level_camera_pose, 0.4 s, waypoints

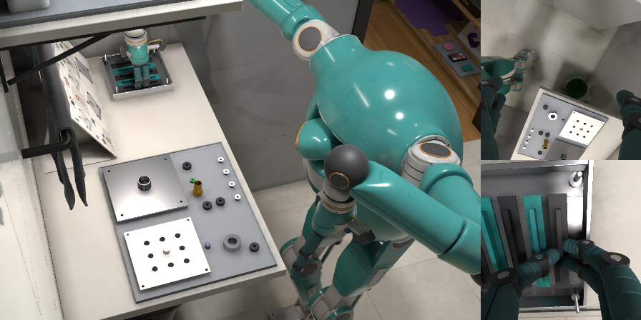R -212 1316 1508, 2 100 1, 34 0 -94, 1, tips 0 -10 145, 12 9 146, -12 9 146. L 222 1030 728, 1 100 0, -76 1 -65, 126, tips 0 75 145, 12 -74 147, -12 -74 147. Base. Camera 1350, 5 74 68, 100 -6 0
R447829627502600501534500406001t500500500i500500500m500500500 L555758432501600500424501435126t500500500i500500500m500500500 B500500500

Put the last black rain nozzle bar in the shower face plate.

R447829627502600501534500406005t500497500i500502500m500502500
